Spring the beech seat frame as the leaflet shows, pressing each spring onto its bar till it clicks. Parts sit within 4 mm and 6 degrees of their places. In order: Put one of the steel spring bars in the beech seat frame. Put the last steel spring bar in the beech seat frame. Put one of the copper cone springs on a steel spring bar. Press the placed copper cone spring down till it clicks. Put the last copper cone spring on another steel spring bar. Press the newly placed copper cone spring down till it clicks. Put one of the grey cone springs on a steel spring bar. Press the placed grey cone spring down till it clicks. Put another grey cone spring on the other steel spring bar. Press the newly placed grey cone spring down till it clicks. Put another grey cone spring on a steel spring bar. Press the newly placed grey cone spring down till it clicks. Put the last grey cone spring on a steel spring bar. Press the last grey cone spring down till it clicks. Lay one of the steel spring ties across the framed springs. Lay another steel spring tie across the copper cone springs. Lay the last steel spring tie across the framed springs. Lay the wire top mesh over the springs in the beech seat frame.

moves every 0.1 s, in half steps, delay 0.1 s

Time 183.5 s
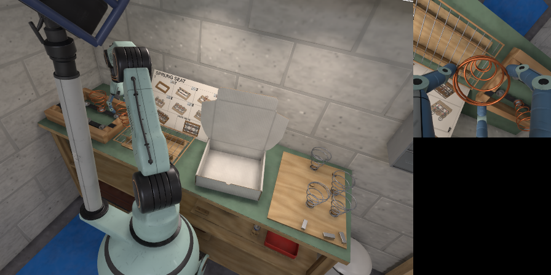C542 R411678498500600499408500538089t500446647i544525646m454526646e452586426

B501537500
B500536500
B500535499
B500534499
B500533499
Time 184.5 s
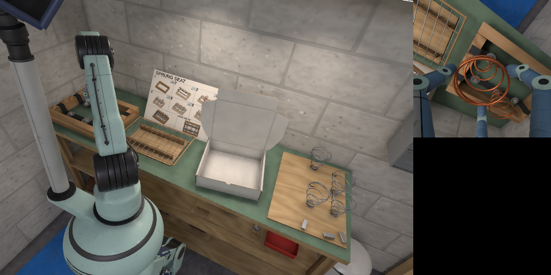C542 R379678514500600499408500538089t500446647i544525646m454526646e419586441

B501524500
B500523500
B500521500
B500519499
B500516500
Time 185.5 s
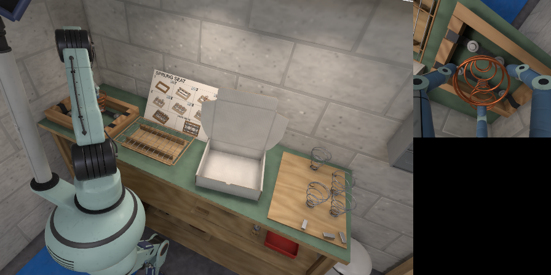C542 R361678523500600499408500539089t500446647i544525646m454526646e399586451

B500505500
B500504500
hold
hold
hold
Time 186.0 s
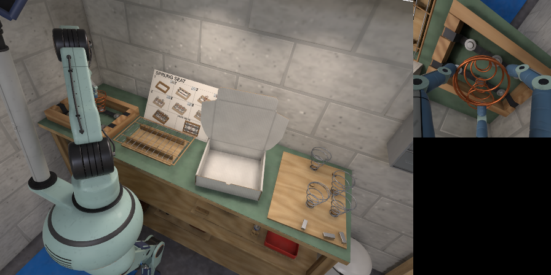C542 R359678524500600499408500539089t500446647i544525646m454526646e397586452

R491508503
R477522506
R460538510
R449548514
R447554516
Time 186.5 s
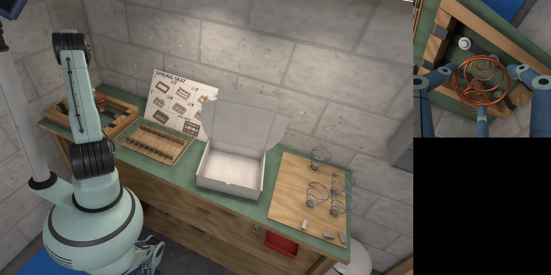C542 R351685526500600499408500539089t500446647i544525646m454526646e392593456

R453552513502500500500
R470542508
R486528502
R496514501
hold
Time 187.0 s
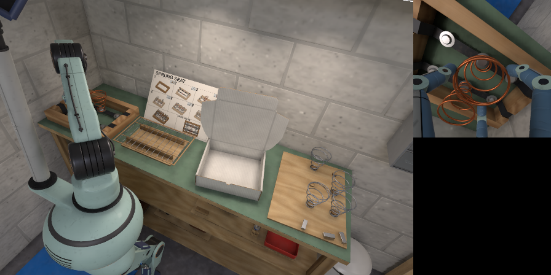C542 R344695527500600500408500539089t500446647i544525646m454526646e387601459

hold
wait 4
R498500500
hold
hold
hold
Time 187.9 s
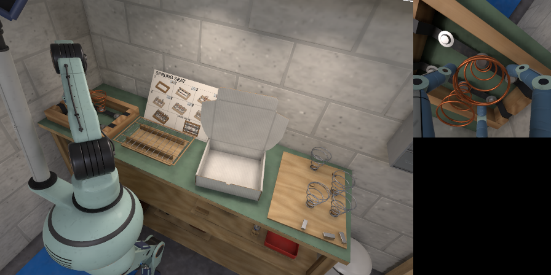C542 R344695528500600500408500539089t500446647i544525646m454526646e387601459

R500504500498500498500
R498510502
R498514502498500498500
R500512502
R500510500
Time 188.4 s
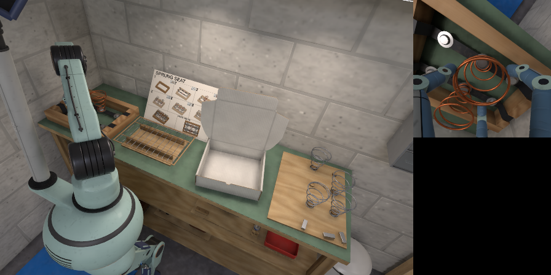C542 R344698528502600499408502539089t500446647i544525646m454526646e386604460

R500508500
R500506500
hold
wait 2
R500502500
R500504500t500502500i497498500m504498500
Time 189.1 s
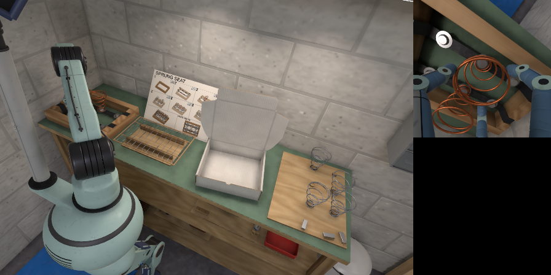C542 R344699528501600499408502539089t500446647i544525646m454526646e385604460

R502504500502500500500t500501500i499499500m501499500
R502500498502500502500t500499500i501501500m499501500
R502498498t500497500i503502500m497502500
R502498500502500502500t500495500i504503500m496502500
R500490500
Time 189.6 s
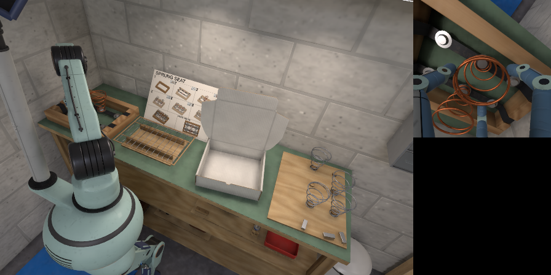C542 R344700528500600500408501539092t500445647i545526646m453527646e386604460

R500480498t500502500i499500500m502500500
R500476500t500507500i494496500m507497500
R500478500t500505500i499499500m503499500
R500486500t500504500i496497500m504497500
Rt500499500i502501500m498501500
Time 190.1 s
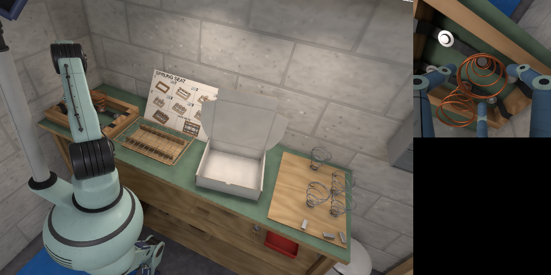C542 R344695528500600500408500539089t500446647i544526646m455526646e387601459

Rt500499500i502501500
Rt500503500i496498500m504497500
Rt500504500m505497500
Rt500505500
Rt500505500m503498500
Rt500502500i497498500m503499500
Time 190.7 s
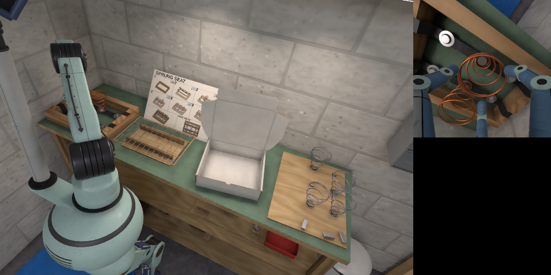C542 R344695528500600500408500539082t500450647i541524646m458524646e387601459

Rt500503500i495497500m505497500
Ri498499500m502499500
Ri501501500m499500500
Ri502501500m498501500
hold
hold
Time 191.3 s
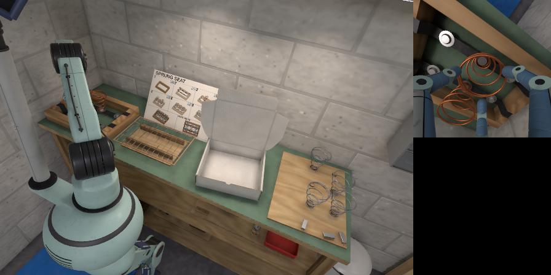C542 R344695528500600500408500539076t500454647i539523647m460523646e387601459

R500508500
R498516500
R498520502
R500518502
R502520500498500500500m501500500
R500526498
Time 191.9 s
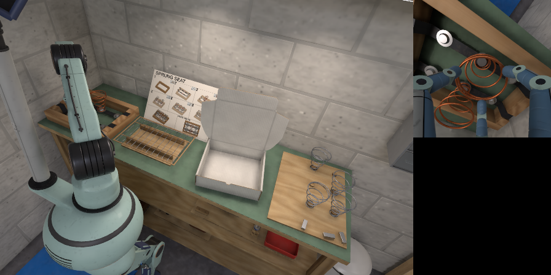C542 R344697528499600501408499539077t500454647i540523646m459523646e387602460

R500526498i500501501
hold
Rm502500501
hold
R500520500m502500502
R500506500
R505490497t500493501i505504502m496503502
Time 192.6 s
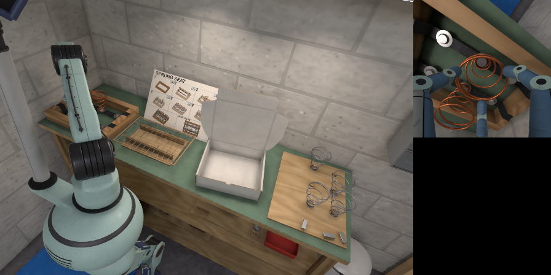C542 R344697528499600500408499539077t500454646i540523646m460523646e386602460

R522478489500502500500t500482500i515509501m487508501
R548472479500504500500t500485500i513508500m486508500
R574480465498506500500t500491499i508504499m491505499
R592492458498508500500t500499500
R596498456500508500500m500499499
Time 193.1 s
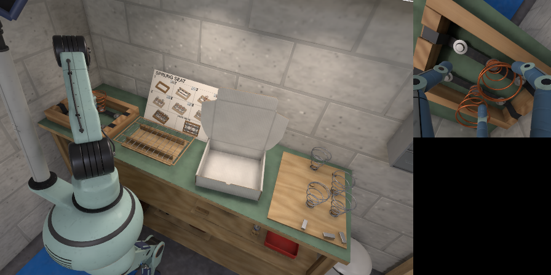C542 R359693521499600500410500543106t500439647i553531647m447531647e396589454

R596500454500508500500
R598500455498510500500
R598498455498510498500
R598498455498508498500
R598500455498508500500
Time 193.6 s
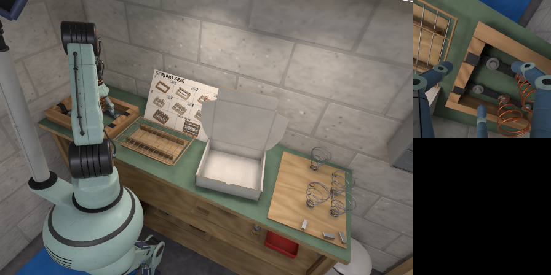C542 R386693509499600500414499550105t500439647i553530647m448530647e411576446

R598500455498510500500
R598500455500510498500
R598500455500508498500
R598500455498508498500
R598500455498510500500
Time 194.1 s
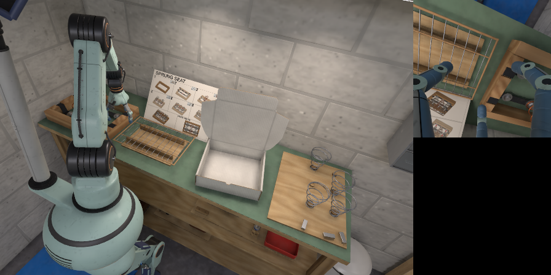C542 R411693498499600500418499557105t500439647i553530647m448530647e421570438

R596500456498510500500
R598498457498508498500
R598500457498508498500
R598500455500510498500
R598500455500510498500
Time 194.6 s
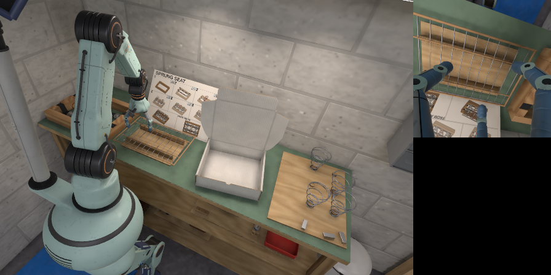C542 R440693485499600500424499565105t500439647i553530647m448530647e433565429

R598500455498508498500
R598500455498508498500
R596500456498510500500
R598500457498510500500
R598500457498508498500
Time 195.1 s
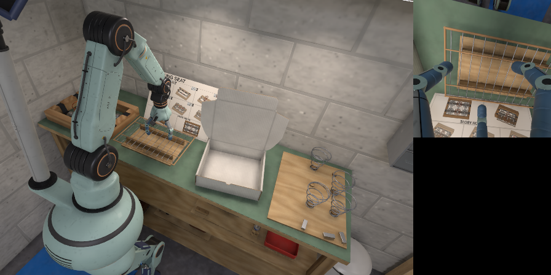C542 R464693474499600500429499570105t500439647i553530647m448530647e440564424

R600500455498508498500
R600500455500510498500
R600500457500510498500
R598500457498508498500
R598500455498508498500
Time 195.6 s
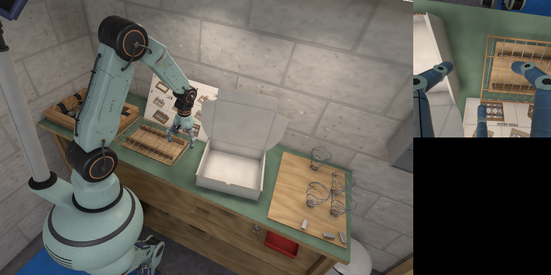C542 R494693461499600500435499576105t500439647i553530647m448530647e452566421

R598500455498510498500
R598502457498510498500
R600502457498508500500
R600500457500508500500
R598500457500510498500
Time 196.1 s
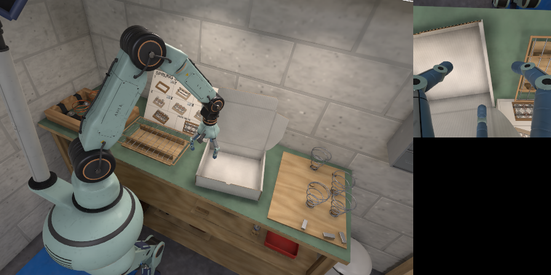C542 R518693450499600500441499581105t500439647i553530647m448530647e463570419

R598500455498510498500
R598500457498508498500
R598500457500508498500
R598502455500510498500
R596502454498510498500
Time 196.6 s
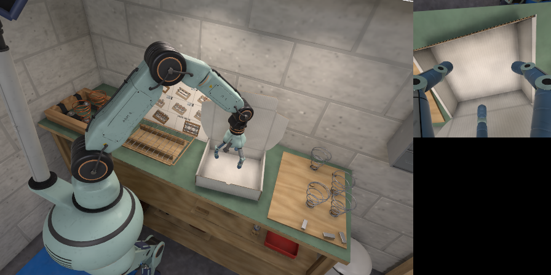C542 R545693438499600500448499586105t500439647i553530647m448530647e478578416

R594500458498508498500
R585500463500508498500
R563502471500506498500
R542502480500504498500
R520500491
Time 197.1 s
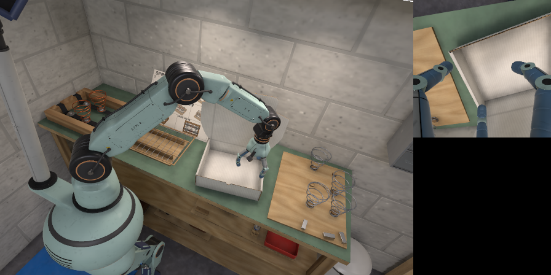C542 R567693429499600500455500589105t500439647i553530647m448530647e492590411

hold
R500500500
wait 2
B500498500
B500493500
B499488500
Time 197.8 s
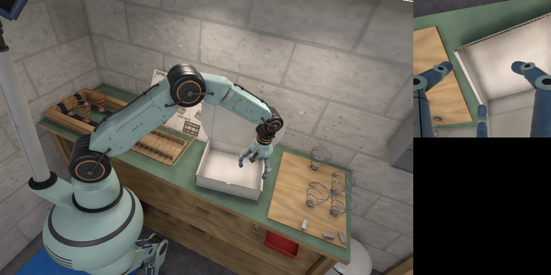C542 R569693428500600500455500589105t500439647i553530647m448530647e493591410

B499484501
B499479501
B499475500
B498472500
B498469501
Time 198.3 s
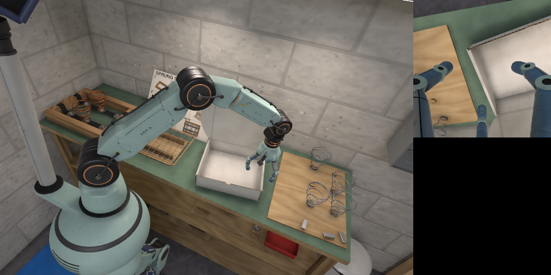C542 R577693424500600500455500589105t500439647i553530647m448530647e502591406

B498467501
B498465501
B498463501
B498463501
B498463501
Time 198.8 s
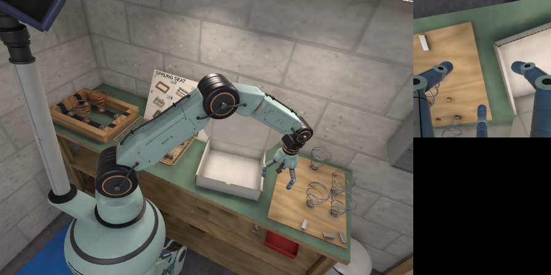C542 R593693415500600500455500589105t500439647i553530647m448530647e518591397

B498464501
B498465500
B499467500
B499469501
B499473501
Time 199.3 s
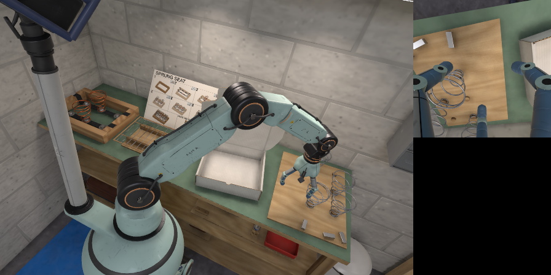C542 R612693406500600500454500589105t500439647i553530647m448530647e538591387

B498476501
B498480500
B499485500
B500489500
B500494500
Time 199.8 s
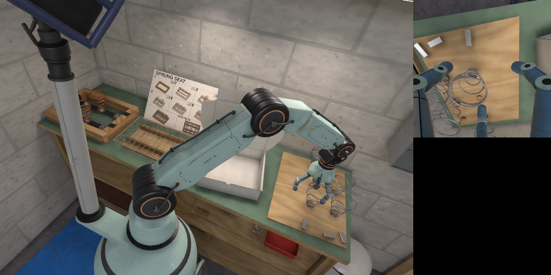C542 R622693401500600500454500589105t500439647i553530647m448530647e546591383

hold
hold
hold
hold
hold
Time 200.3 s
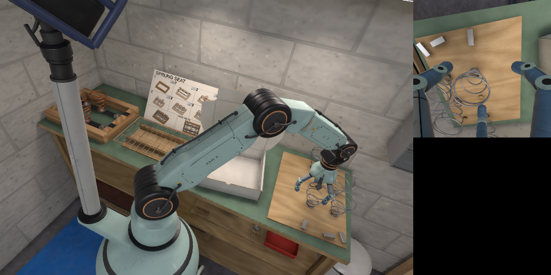C542 R623693400500600500454500589105t500439647i553530647m448530647e547591382

R513500506
R528500515
R543500523
R552502528
R545502525
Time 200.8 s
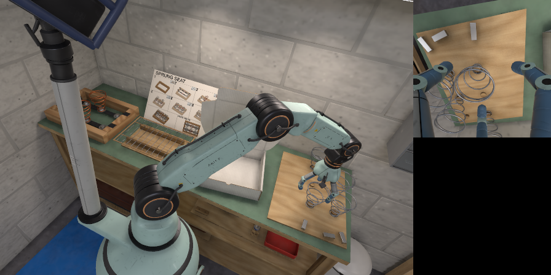C542 R628693403500600500454500589105t500439647i553530647m448530647e551596383

R530502517
R515500508
hold
hold
hold
R500510500
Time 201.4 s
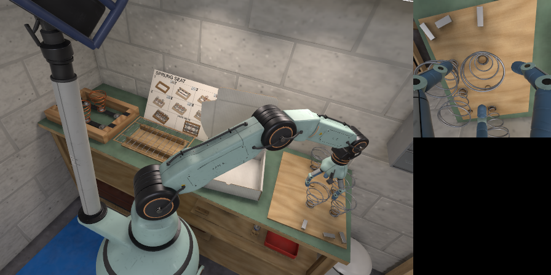C542 R635693407500600500454500589105t500439647i553530647m448530647e556605385

R498522500
R498532502
R498536502
R498532500
R500522500
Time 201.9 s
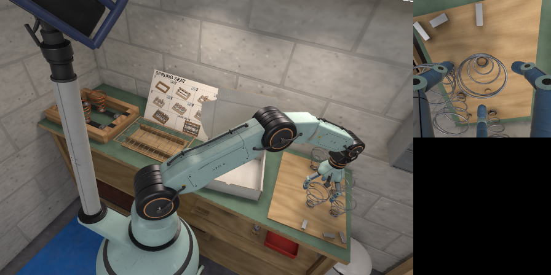C542 R635700407500600500454500589105t500439647i553530647m448530647e557608385

R500510500
R500504500
hold
hold
Rt500511500i490494500m509495500
Rt500503500i496498500m504498500
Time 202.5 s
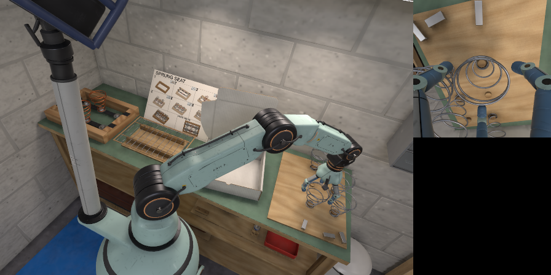C542 R635702407500600500454500589105t500439647i553530647m448530647e557608385

Rt500503500
Rt500505500i496498500m504498500
Ri496498500
Rt500501500
Rt500497500i499499500m502499500
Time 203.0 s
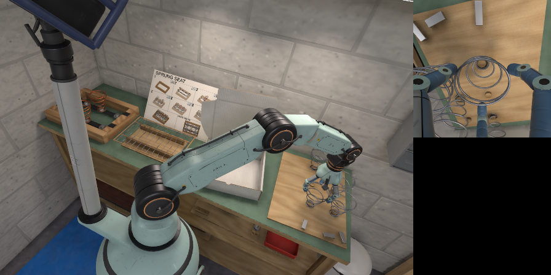C542 R635702407500600500454500589090t500448647i546527647m454526647e557608385

Rt500499500i496497500m504497500
hold
Rt500503500i495497500m505497500
R500490500
R500474500
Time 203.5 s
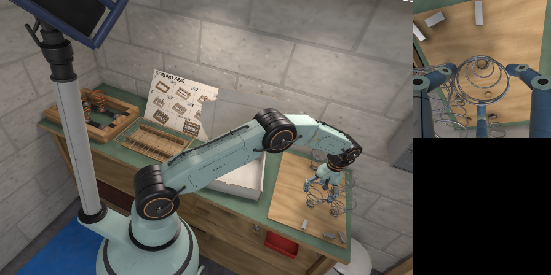C542 R635702407500600500454500589089t500446647i545525647m455525647e557608385

R483460503
R453454513
R428452523
R411454526
R404458529
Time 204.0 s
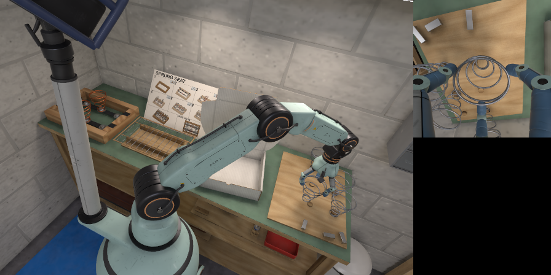C542 R626693410501600500454500589088t500446647i545525647m456525647e549596386

R404458529
R404456529
R404456529
R402458529
R402460529
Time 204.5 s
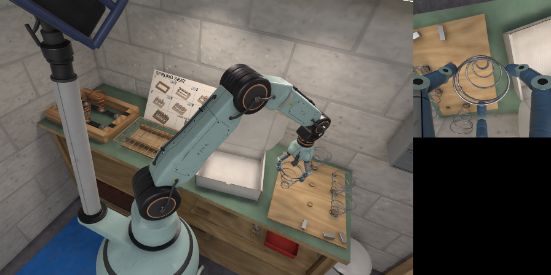C542 R600681417501600500454500589088t500446647i545525647m456525647e529576388

R404462531
R401464535
R401470535
R401472537
R401476539
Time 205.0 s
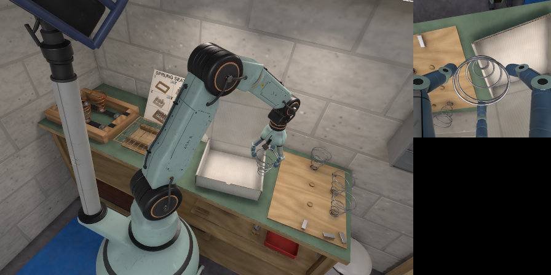C542 R573671426501600500454500589088t500446647i545525647m456525647e510564386

R401480539
R400484541
R400486543
R400490545
R399494547
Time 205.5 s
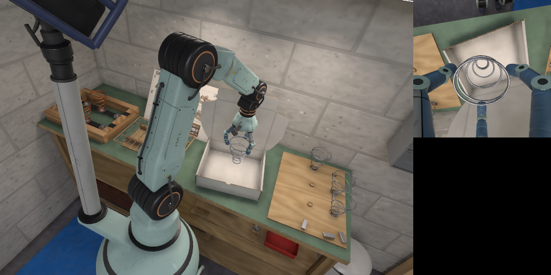C542 R546666436501600500454501589088t500446647i545525647m456525647e495559382

R401496547
R403498548
R403500548
R401500547
R401500549
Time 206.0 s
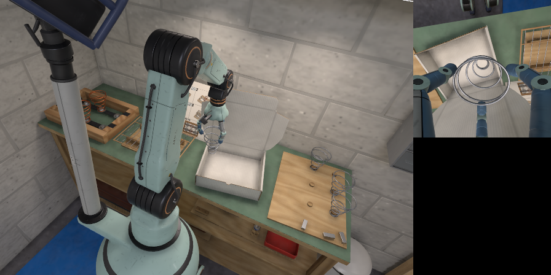C542 R518666448500600500454501589088t500446647i545525647m456525647e488557381

R399500549
R399498549
R401498549
R401500549
R399500549502502500500
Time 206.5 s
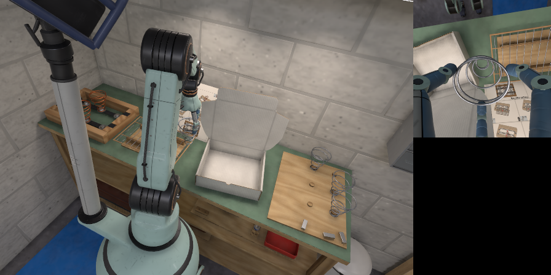C542 R491665460500600499454501589088t500446647i545525647m456525647e484558386

R399500549
R401500547502500502500
R399500549
R401500549
R403500548
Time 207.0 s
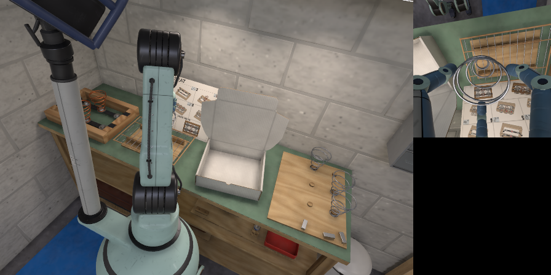C542 R464665472501600500455500589088t500446647i545525647m456525647e477562397

R408500542
R421500536
R445500526
R469500515
R489500506
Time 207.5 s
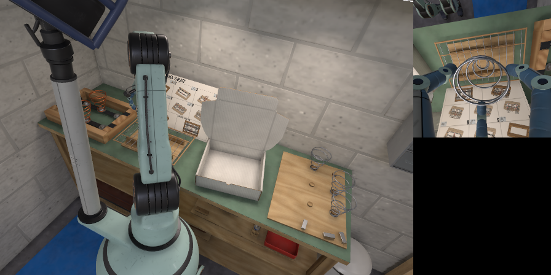C542 R442665483500600500455500589088t500446647i545525647m456525647e468569407

hold
hold
hold
B500501500
B500503500
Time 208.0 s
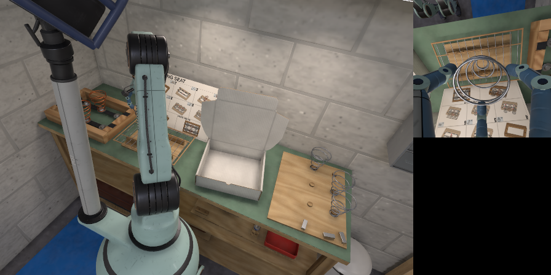C542 R440665483500600500455500589088t500446647i545525647m456525647e468569408

B500505500
B500508500
B500511500
B500514500
B500516500
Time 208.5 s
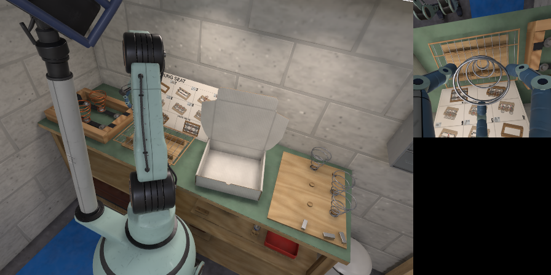C542 R436665485500600500455500589088t500446647i545525647m456525647e463569410

B500519500
B500522500
B500524500
B500526500
B500527500
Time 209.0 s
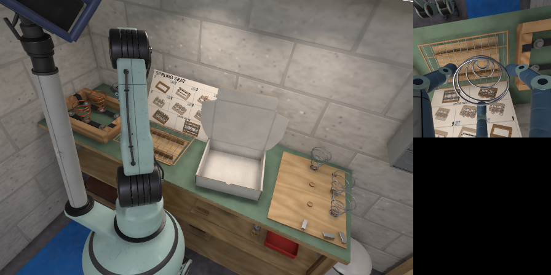C542 R426665490500600500455500589088t500446647i545525647m456525647e455569414

B500529500
B501531500
B501533500
B500535500
B500536501
